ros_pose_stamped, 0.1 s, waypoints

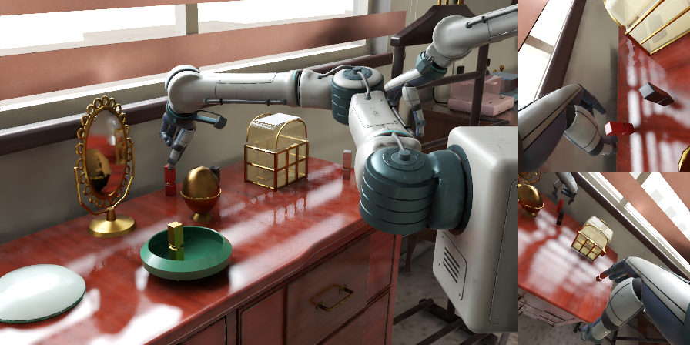R 538 85 175, -1 -1 -100, 76 65 -1, 93, tips 15 -10 122, 21 103 119, 4 105 123, -13 105 119, -28 101 98. L 584 569 84, 3 34 -94, -99 10 0, 25, tips 15 -16 122, 15 -77 123, 6 -36 87, -8 -31 79, -18 -32 70. Camera -671 431 508, 94 -4 -34, -4 -100 1
right_pose: {position: {x: 0.5384, y: 0.0847, z: 0.1750}, orientation: {x: -0.417, y: -0.909, z: 0.004, w: 0.001}}
right_gripper: {position: 0.0931}
right_thumb: {thumb_x: 0.0148, thumb_y: -0.0097, thumb_z: 0.1220}
right_index: {index_x: 0.0213, index_y: 0.1034, index_z: 0.1191}
right_middle: {middle_x: 0.0039, middle_y: 0.1051, middle_z: 0.1229}
right_ring: {ring_x: -0.0126, ring_y: 0.1054, ring_z: 0.1195}
right_little: {little_x: -0.0284, little_y: 0.1015, little_z: 0.0984}
left_pose: {position: {x: 0.5840, y: 0.5694, z: 0.0843}, orientation: {x: -0.660, y: 0.731, z: 0.117, w: 0.130}}
left_gripper: {position: 0.0254}
left_thumb: {thumb_x: 0.0147, thumb_y: -0.0162, thumb_z: 0.1222}
left_index: {index_x: 0.0153, index_y: -0.0767, index_z: 0.1229}
left_middle: {middle_x: 0.0061, middle_y: -0.0363, middle_z: 0.0867}
left_ring: {ring_x: -0.0084, ring_y: -0.0313, ring_z: 0.0786}
left_little: {little_x: -0.0183, little_y: -0.0323, little_z: 0.0703}

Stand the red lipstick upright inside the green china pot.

right_pose: {position: {x: 0.5382, y: 0.0852, z: 0.1750}, orientation: {x: -0.415, y: -0.910, z: 0.004, w: -0.003}}
left_pose: {position: {x: 0.5843, y: 0.5774, z: 0.0643}, orientation: {x: -0.655, y: 0.734, z: 0.120, w: 0.132}}
left_gripper: {position: 0.0161}
left_thumb: {thumb_x: 0.0147, thumb_y: -0.0206, thumb_z: 0.1220}
left_index: {index_x: 0.0153, index_y: -0.0656, index_z: 0.1229}
left_middle: {middle_x: 0.0058, middle_y: -0.0367, middle_z: 0.0867}
left_ring: {ring_x: -0.0084, ring_y: -0.0312, ring_z: 0.0783}
left_little: {little_x: -0.0179, little_y: -0.0326, little_z: 0.0690}
